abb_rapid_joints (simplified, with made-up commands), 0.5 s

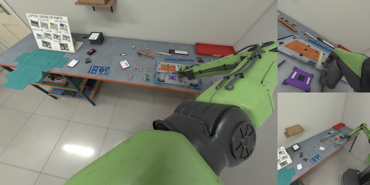R joints -53 94 93 -36 133, 388 -612 8, 18 -11 -98, 64 -74 20, 3, tips 18 33 107, 18 61 108, 7 43 74, -10 41 66. Torso joints 673. Base. Camera 108 -36 613, 44 -27 -86, -53 -85 0
MoveAbsJ [-53.4,93.5,93.2,-35.8,132.8], v10, fine, tool0;
g_MoveTo 3.4;
Set_thumb [17.7,33.5,106.6];
Set_index [18.1,60.7,108.3];
Set_middle [6.5,43.1,74.4];
Set_ring [-10.0,40.6,65.7];
Set_torso [673.0];
Set_base [0.0,0.0,0.0];

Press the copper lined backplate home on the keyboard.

MoveAbsJ [-53.7,93.7,93.1,-35.8,133.1], v60, fine, tool0;
g_MoveTo 3.3;
Set_thumb [17.9,33.6,106.6];
Set_index [18.1,60.6,108.2];
Set_middle [6.5,43.2,74.6];
Set_ring [-10.0,40.5,65.2];
Set_torso [701.8];
Set_base [0.3,0.0,0.0];
